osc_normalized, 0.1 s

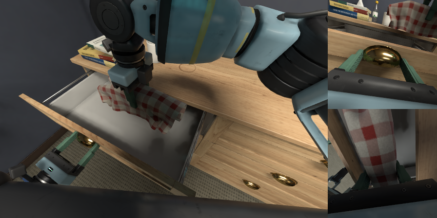R 465 98 933, 0 0 -100, 92 -40 0, 55. L 360 297 799, 92 -38 0, -38 -92 0, 92. Base. Head 4 53. Camera 219 5 1200, 61 5 -79, 7 -100 0

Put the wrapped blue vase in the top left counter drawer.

[0.002, 0.002, 0.001, 0.000, 0.000, 0.000, 0.18, 0.000, 0.000, 0.000, 0.000, 0.000, 0.000, -0.49, 0.000, 0.000, 0.000, 0.000, 0.000]
